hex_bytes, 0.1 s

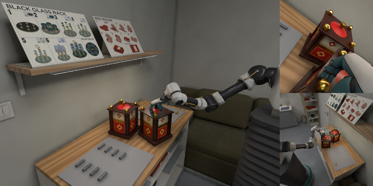R 111 486 952, 0 100 1, -79 -1 61, 27, tips 15 26 124, 25 68 125, 6 68 125, -10 41 58, -22 41 52. Base. Camera 724, 0 33 94, 100 0 0

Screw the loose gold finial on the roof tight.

8047FC7FF7FD809580B677FF7F08008008008008008008007FB7FA8288057FB81F800800800
